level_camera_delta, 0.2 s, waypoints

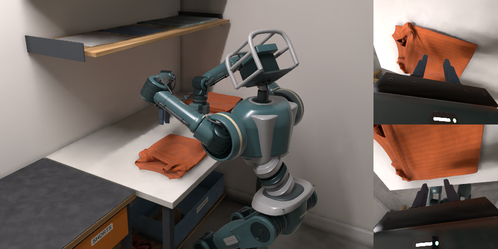R 56 656 1496, -4 98 -21, 51 20 84, 40. L -101 655 1586, -5 98 -21, 50 20 84, 40. Base. Camera 1595, 0 39 92, 100 -1 0

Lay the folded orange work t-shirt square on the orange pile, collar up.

R500500500500500500500 L500500500500500500500 B500500500
